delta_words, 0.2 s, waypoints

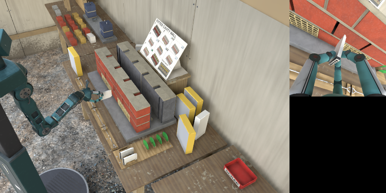R -315 1328 1422, 77 49 40, 46 -1 -89, 11, tips 0 -15 153, 11 7 152, -12 7 152. Base. Camera 2245, 0 68 73, 100 0 0

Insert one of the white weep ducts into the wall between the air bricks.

R away 38 tipaway 0 close 11t500508497i496498498m504497498 B500500500
